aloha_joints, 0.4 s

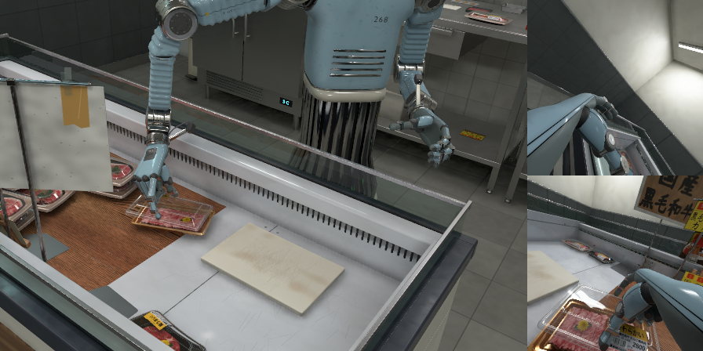R joints 29 81 -122 79 -76 -57 -144, 262 -533 71, 15 36 -92, 91 -41 -1, 54, tips 16 35 127, 16 142 127, 7 68 70, -9 64 61, -21 61 53. L joints -28 14 -19 128 35 -8 59, 385 63 311, 37 -93 -3, -93 -37 2, 108, tips 16 -23 126, 25 -155 127, 7 -155 127, -11 -156 122, -28 -156 103. Torso joints 462. Camera 1472 -507 865, -85 16 -50, 16 99 6
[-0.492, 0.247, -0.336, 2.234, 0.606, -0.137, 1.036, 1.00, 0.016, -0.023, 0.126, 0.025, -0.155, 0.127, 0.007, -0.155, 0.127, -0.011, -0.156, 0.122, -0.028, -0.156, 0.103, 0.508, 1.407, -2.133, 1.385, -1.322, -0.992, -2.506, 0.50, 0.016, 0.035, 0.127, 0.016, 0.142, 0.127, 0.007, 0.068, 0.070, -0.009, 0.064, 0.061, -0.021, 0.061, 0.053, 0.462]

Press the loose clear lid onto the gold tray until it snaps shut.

[-0.493, 0.247, -0.335, 2.234, 0.606, -0.138, 1.036, 1.00, 0.016, -0.023, 0.126, 0.025, -0.155, 0.127, 0.007, -0.155, 0.127, -0.011, -0.156, 0.122, -0.028, -0.156, 0.103, 0.464, 1.341, -2.143, 1.288, -1.396, -1.030, -2.464, 0.36, 0.016, 0.037, 0.127, 0.016, 0.138, 0.128, 0.007, 0.068, 0.070, -0.010, 0.065, 0.061, -0.021, 0.061, 0.053, 0.462]
